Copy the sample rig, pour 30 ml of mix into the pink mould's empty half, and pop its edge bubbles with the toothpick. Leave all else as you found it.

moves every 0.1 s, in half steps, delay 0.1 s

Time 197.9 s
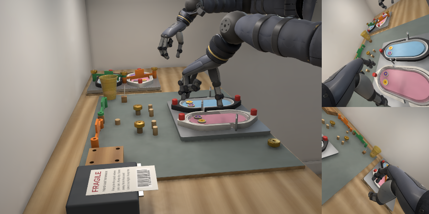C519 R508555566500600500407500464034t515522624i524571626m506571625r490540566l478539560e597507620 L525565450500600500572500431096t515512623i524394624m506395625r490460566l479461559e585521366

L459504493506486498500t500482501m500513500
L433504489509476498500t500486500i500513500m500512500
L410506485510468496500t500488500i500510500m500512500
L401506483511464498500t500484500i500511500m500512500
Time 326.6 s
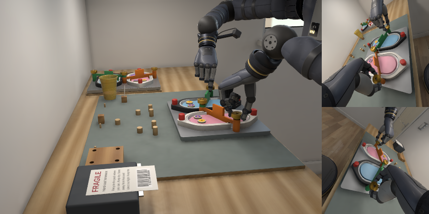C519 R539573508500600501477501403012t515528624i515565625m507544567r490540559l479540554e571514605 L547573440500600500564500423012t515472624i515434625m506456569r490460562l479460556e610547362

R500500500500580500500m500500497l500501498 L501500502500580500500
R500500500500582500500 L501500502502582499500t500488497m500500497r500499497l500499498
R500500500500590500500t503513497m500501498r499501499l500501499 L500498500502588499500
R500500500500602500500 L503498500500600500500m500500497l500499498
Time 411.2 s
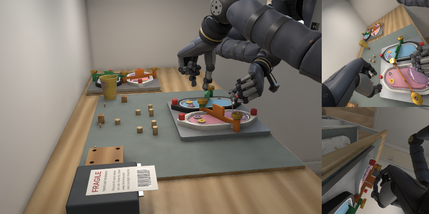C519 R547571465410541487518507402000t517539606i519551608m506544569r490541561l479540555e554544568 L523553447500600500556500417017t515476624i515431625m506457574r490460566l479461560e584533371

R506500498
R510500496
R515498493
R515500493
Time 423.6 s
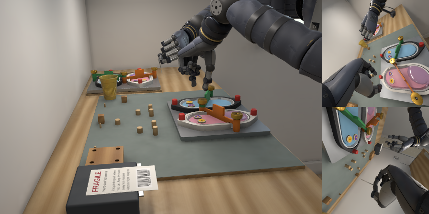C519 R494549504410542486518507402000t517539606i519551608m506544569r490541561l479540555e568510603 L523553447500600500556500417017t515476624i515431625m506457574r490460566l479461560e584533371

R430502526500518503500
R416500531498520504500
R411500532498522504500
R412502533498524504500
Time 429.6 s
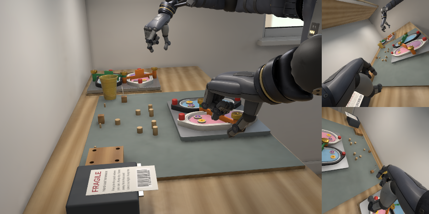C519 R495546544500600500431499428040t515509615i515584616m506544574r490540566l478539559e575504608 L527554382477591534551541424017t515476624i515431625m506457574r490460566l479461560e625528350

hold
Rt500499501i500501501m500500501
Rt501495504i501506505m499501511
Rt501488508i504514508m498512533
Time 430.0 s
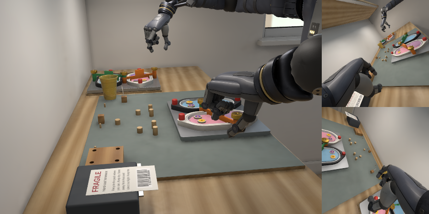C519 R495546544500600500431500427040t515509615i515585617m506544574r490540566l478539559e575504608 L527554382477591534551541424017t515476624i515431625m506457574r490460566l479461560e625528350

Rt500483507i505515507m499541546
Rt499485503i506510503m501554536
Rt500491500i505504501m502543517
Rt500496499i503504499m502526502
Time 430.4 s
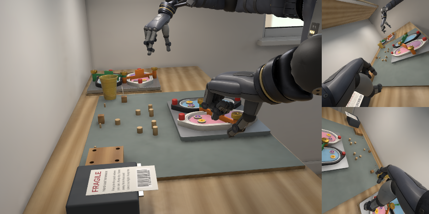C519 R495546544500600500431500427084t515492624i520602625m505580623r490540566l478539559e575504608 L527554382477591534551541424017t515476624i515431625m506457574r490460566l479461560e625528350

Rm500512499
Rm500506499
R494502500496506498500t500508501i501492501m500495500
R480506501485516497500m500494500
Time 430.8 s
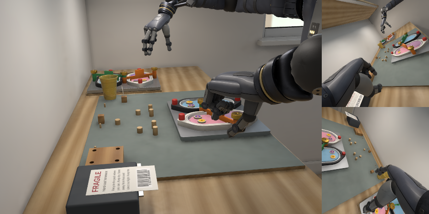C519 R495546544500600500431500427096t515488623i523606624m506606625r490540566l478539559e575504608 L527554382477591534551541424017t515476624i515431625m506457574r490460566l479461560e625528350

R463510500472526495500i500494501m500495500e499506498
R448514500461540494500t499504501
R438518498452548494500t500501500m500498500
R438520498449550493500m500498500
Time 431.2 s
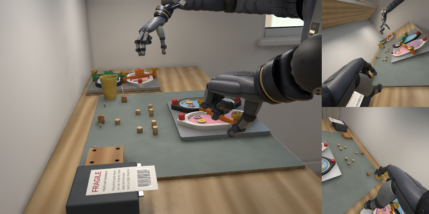C519 R487548543501598481418490443087t515496624i524598626m506600625r490540566l478539559e574506608 L527554382477591534551541424017t515476624i515431625m506457574r490460566l479461560e625528350

R438520498451550492500t500499500
R438520498451550492500
R436520497449552493500
R438520495449552493500e485512486
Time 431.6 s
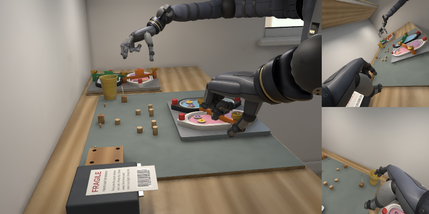C519 R473551542493585447403481483087t515496624i524598626m506598625r490540566l478539559e572512606 L527554382477591534551541424017t515476624i515431625m506457574r490460566l479461560e625528350

R445520495454546492500e479504481
R456516495464538495500
R466514498472530495500
R469510498473526497500e484514485
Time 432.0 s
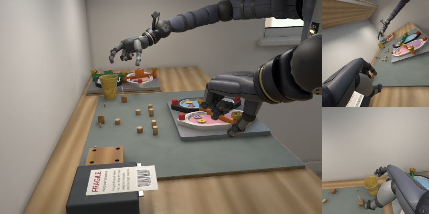C519 R461555540475564428403487522087t515496624i524598626m506598625r490540566l478539559e568513603 L527554382477591534551541424017t515476624i515431625m506457574r490460566l479461560e625528350

R472512495472526495500e494550487
R475514495472528495500e498572486
R476518502478526496500e501570483
R479528503486516499500e499558480
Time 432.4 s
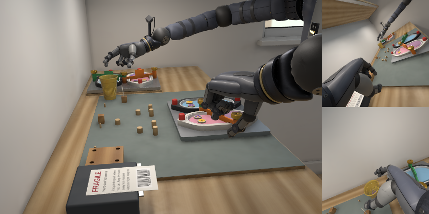C519 R455557538463550422409496541087t515496624i524598626m506598625r490540566l478539559e566521600 L527554382477591534551541424017t515476624i515431625m506457574r490460566l479461560e625528350

R486526499494506500500
hold
R498500501
hold
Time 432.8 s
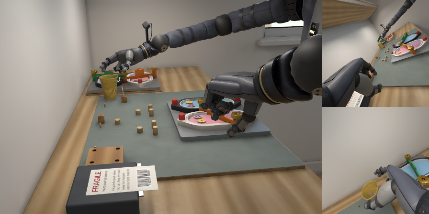C519 R451561539458546422412500548087t515496624i524598626m506598625r490540566l478539559e565528597 L527554382477591534551541424017t515476624i515431625m506457574r490460566l479461560e625528350

hold
hold
R495516491
R490530482t500503500i500497500m500497500
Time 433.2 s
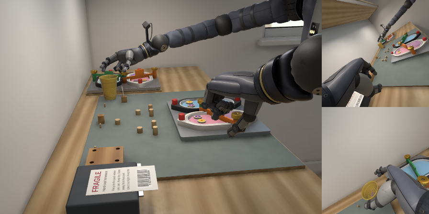C519 R451561539457546422412500548087t515496624i524598626m506598625r490540566l478539559e565528597 L527554382477591534551541424017t515476624i515431625m506457574r490460566l479461560e625528350

R488536476t500504500i500499500m500498500
R486530478t500508501i500497500m500496500r500500498l501500499
R487524479498502501500t500501500i501500500m500499500r499500500l501500500
R491520484i500499500r500500501
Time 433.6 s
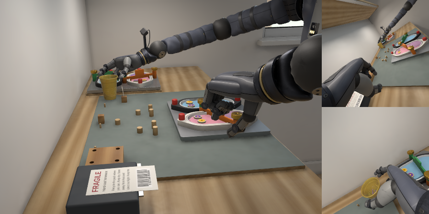C519 R448568534457546422412500548078t515502625i523595626m506595625r490540565l479539559e562534590 L527554382477591534551541424017t515476624i515431625m506457574r490460566l479461560e625528350

R495514491l500500501
hold
Rt500499500
Rt500504500i500497500m500496500
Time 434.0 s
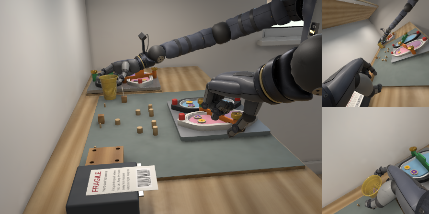C519 R447571532457545422413500548080t515500625i524594626m506595625r490540566l479539559e562536589 L527554382477591534551541424017t515476624i515431625m506457574r490460566l479461560e625528350

Rm500495500
Rt500504500i500497500m500495500
Rt500504500i500497500m500495500
Rt500504500i500497500m500495500
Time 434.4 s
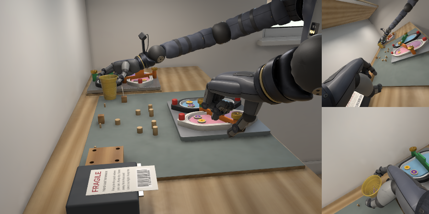C519 R447571532457545422413500549072t515503625i523592626m506590625r490540566l479539560e562536589 L527554382477591534551541424017t515476624i515431625m506457574r490460566l479461560e625528350

Rt500504500i500496500m500495500
Rt500504500m500495500
Rt500504500i500496500m500495500
Rt500504500i500496500m500495500
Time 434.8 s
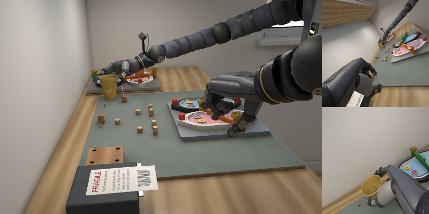C519 R447571532457545422413500549063t515508625i523587626m506584625r490540566l479539560e562536589 L527554382477591534551541424017t515476624i515431625m506457574r490460566l479461560e625528350

Rt500499500i500496500m501500500
Ri500496500m500501500
Ri500496500
Rt500503500i500501500m500498500
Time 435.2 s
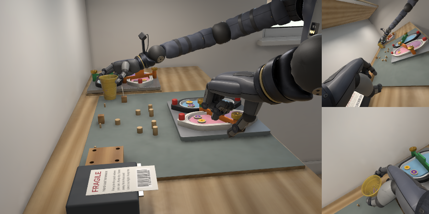C519 R447571532457545422413500549060t515508625i523583626m507583625r490540566l479539560e562536589 L527554382477591534551541424017t515476624i515431625m506457574r490460566l479461560e625528350

Rt500509500i500499500m500496500r500500498l500500499
Rt500513499i500497499m500494499r500500497l501500497
Ri500495499
Rt501512499i500493499m500493498r500500497l501501497
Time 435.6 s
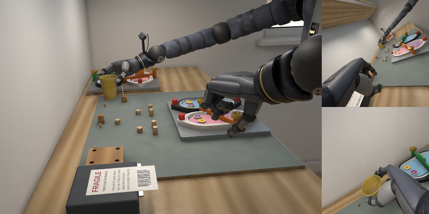C519 R447571532457545422413500549058t515510625i524583626m506582625r490540565l479539558e562536589 L527554382477591534551541424017t515476624i515431625m506457574r490460566l479461560e625528350

Rm500492499r500500497
Rl500500498
Ri499494500r500500497l500500498
hold
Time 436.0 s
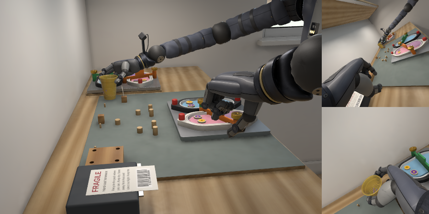C519 R447571532457545422413500549055t515511624i524581625m506580625r491540561l479540555e562536589 L527554382477591534551541424017t515476624i515431625m506457574r490460566l479461560e625528350

R500498500m500494499r500500497l500501498
R500476500
R500450500
R509434495500496500500i500496500r499501499l500501498
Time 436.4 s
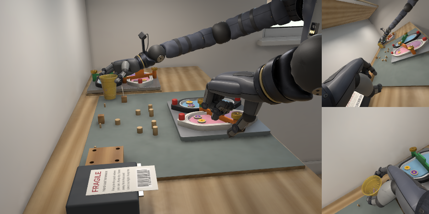C519 R447569532457545422413500549054t515511624i523581625m506579625r491540558l479540553e562535589 L527554382477591534551541424017t515476624i515431625m506457574r490460566l479461560e625528350

R518434484503490500500
R518454481503486500500e497450518
R515480484503484500500i500495500r500501499e494450511
R512494487503484500500e491450505
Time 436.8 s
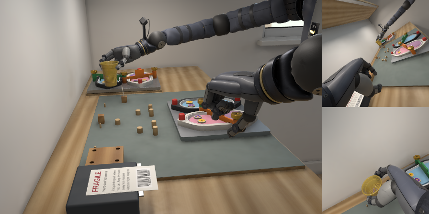C519 R450556530461546420410499543054t515511624i524581625m507580625r490541557l478541551e562527593 L527554382477591534551541424017t515476624i515431625m506457574r490460566l479461560e625528350

R511494491503486500500e491452502
R510492494503486500500r500502499e493466501
R512492492503486500500e498490501
R511494488503484500500e507518502
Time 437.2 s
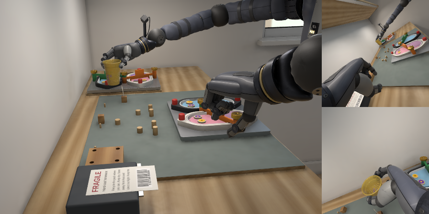C519 R453555527470548417406498533054t515511624i524581626m507580625r490542556l478541551e560517594 L527554382477591534551541424017t515476624i515431625m506457574r490460566l479461560e625528350

R518494481503476500500
R534492466506462500500
R546486455507450502500
R551484448508444503500
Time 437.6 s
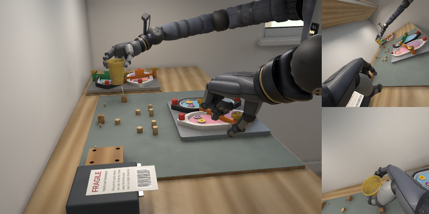C519 R458554523486550415401498515054t515511624i524581626m507580625r490543556l478541551e561524593 L527554382477591534551541424017t515476624i515431625m506457574r490460566l479461560e625528350

R552484447510444502500
R554486446510444502500
R552486447510442502500
R552488444510442502500
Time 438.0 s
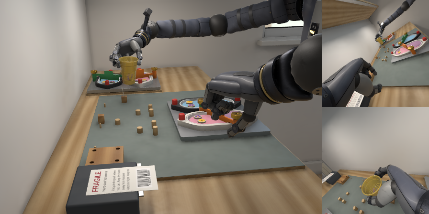C519 R470551512520556419403497474054t515511624i524581626m507580625r490543556l478541551e558528587 L527554382477591534551541424017t515476624i515431625m506457574r490460566l479461560e625528350

R552488444510444502500
R554490443510444502500
R555490442508444503500
R561494436507444508500e472482437
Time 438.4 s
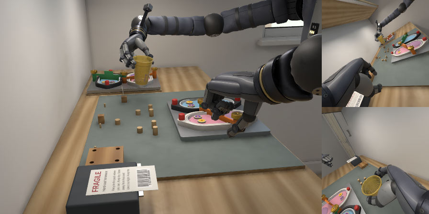C519 R482549500549561438423498436054t515511624i524581626m507580625r490543556l478541551e550526575 L527554382477591534551541424017t515476624i515431625m506457574r490460566l479461560e625528350

R569498433504444510500e480486443
R572502430502446511500e482492442
R572504430502446514500
R572506430502444514500
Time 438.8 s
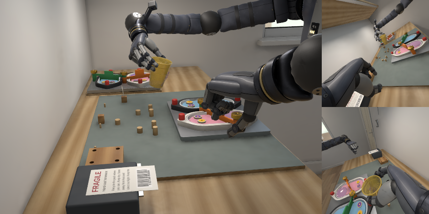C519 R497548487565567465455496411054t515511624i524581626m507580625r490543556l478541551e545524562 L527554382477591534551541424017t515476624i515431625m506457574r490460566l479461560e625528350

R573506429500444513500
R573504426500446513500e491486428
R575504427500446516500e493482427
R575504430500446516500e497488420
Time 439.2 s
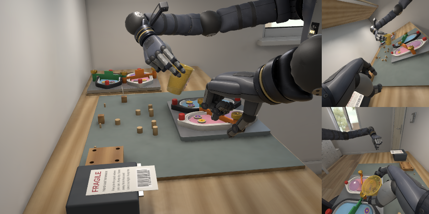C519 R513550472567574493496494400054t515511624i524581626m507580625r490543556l478541551e542522547 L527554382477591534551541424017t515476624i515431625m506457574r490460566l479461560e625528350

R576506432500446513500e503490415
R576506432500446513500e507486410
R570506437500450516500e509474421
R557506450497460518500e507468449
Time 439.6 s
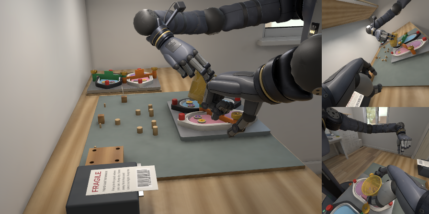C519 R529551458556581519536496407054t515511624i524581626m507580625r490543556l478541551e543519529 L527554382477591534551541424017t515476624i515431625m506457574r490460566l479461560e625528350

R540506470491474523500e498470491
R525508489482488528500e489480536
R515510503478496532500
R509508508476500531500
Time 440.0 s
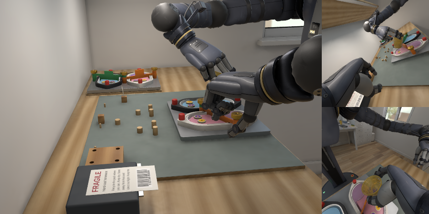C519 R537553451536590524556500417054t515511624i524581626m507580625r490543556l478541551e542513526 L527554382477591534551541424017t515476624i515431625m506457574r490460566l479461560e625528350

R507504505481502524500
hold
hold
R499500498500500500500
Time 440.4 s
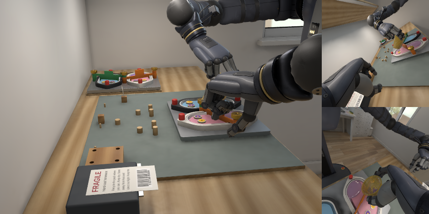C519 R538555451519597513556500417054t515511624i524581626m507580625r490543556l478541551e541513536 L527554382477591534551541424017t515476624i515431625m506457574r490460566l479461560e625528350

hold
hold
R501500502
hold
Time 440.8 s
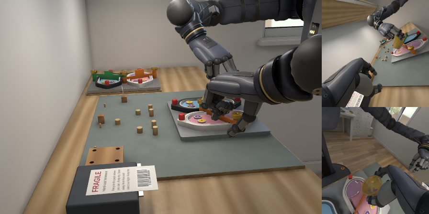C519 R538555451519597513556500417054t515511624i524581626m507580625r490543556l478541551e541513536 L527554382477591534551541424017t515476624i515431625m506457574r490460566l479461560e625528350

hold
R503500503494500508500
R505502506487500519500
R509504508483500526500
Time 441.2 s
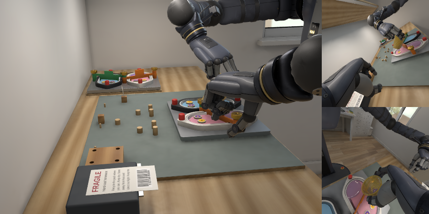C519 R538555451517598511556500417054t515511624i524581626m507580625r490543556l478541551e541513537 L527554382477591534551541424017t515476624i515431625m506457574r490460566l479461560e625528350

R511504509481500527500t502511500
R509504508481500527500
R511504506480500525500e504500547
R510504505483498523500e504496541
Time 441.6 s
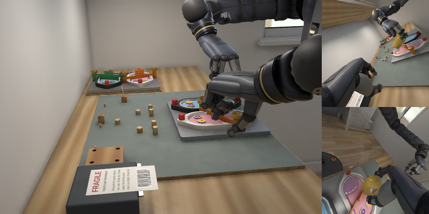C519 R540556452497600498556500417054t517511625i524581626m507579625r490543556l478541551e541514548 L527554382477591534551541424017t515476624i515431625m506457574r490460566l479461560e625528350

R508504506487498519500
R508504506489500515500t500511499
R507504505489500515500
R507504505489500515500
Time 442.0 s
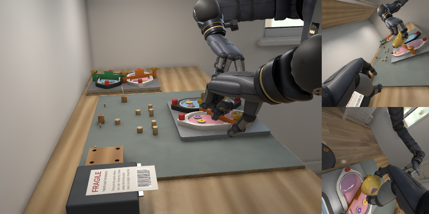C519 R541557453483598487557499418054t517511625i524581626m507579625r490543556l478541551e542514555 L527554382477591534551541424017t515476624i515431625m506457574r490460566l479461560e625528350

R508504506489500515500
R508504506489500515500
R507502505490500516500
R507504505490500516500t499511499
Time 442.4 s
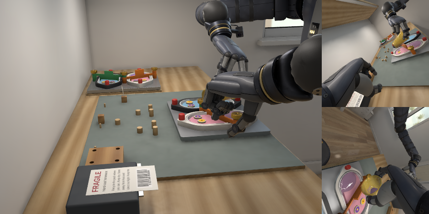C519 R542558454472594479557499418054t517511625i524581626m507579625r490543556l478541551e543515560 L527554382477591534551541424017t515476624i515431625m506457574r490460566l479461560e625528350

R507504505489500515500
R508504506489500515500
R508504506489500515500
R507504505489500515500
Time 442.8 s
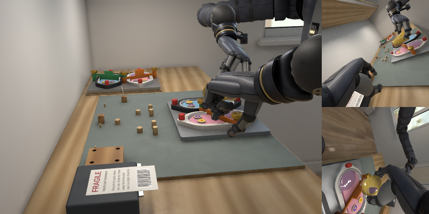C519 R543558454461588472557499418054t516511625i524581626m507579625r490543556l478541551e544516565 L527554382477591534551541424017t515476624i515431625m506457574r490460566l479461560e625528350

R507504505491500513500
R504504505494500511500
R501502502
hold
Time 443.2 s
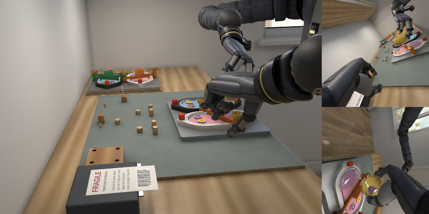C519 R544559455452581467557500418054t516511625i524581626m507579625r490543556l478541551e546519569 L527554382477591534551541424017t515476624i515431625m506457574r490460566l479461560e625528350

hold
hold
hold
hold
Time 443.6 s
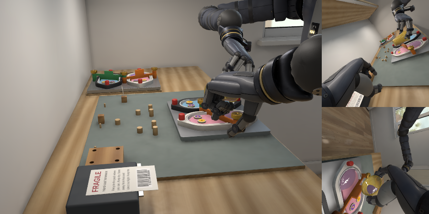C519 R544559455452581466557500418054t516511625i524581626m507579625r490543556l478541551e546519569 L527554382477591534551541424017t515476624i515431625m506457574r490460566l479461560e625528350

hold
hold
hold
R501500502498500504500
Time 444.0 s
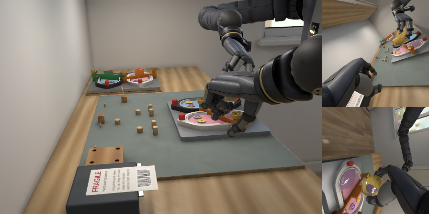C519 R544559455452581466557500418054t516511625i524581626m507579625r490543556l478541551e546519569 L527554382477591534551541424017t515476624i515431625m506457574r490460566l479461560e625528350

R504502502495500507500
R505504503494500508500
R504504505494500508500
R504504505494500508500
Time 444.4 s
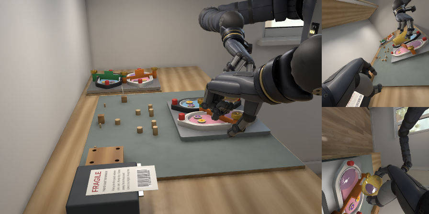C519 R544559455449578464557500418054t516511625i524581626m507579625r490543556l478541551e547520570 L527554382477591534551541424017t515476624i515431625m506457574r490460566l479461560e625528350

R503504503495500510500e505510509
R504504502495500510500
R505504503494500508500
R505504503494500508500
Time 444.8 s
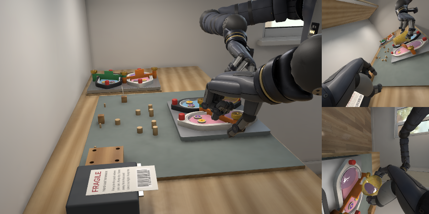C519 R545560456443573461557500418054t516511625i524581626m507579625r490543556l478541551e548524572 L527554382477591534551541424017t515476624i515431625m506457574r490460566l479461560e625528350

R504504505492500509500
R503506503494500508500
R504506502494500508500
R504504502497500505500
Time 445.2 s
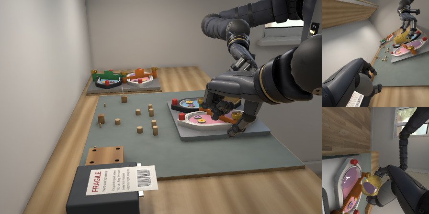C519 R546561456440568458557500418054t516511625i524581626m507579625r490543556l478541551e550527574 L527554382477591534551541424017t515476624i515431625m506457574r490460566l479461560e625528350

hold
hold
hold
hold
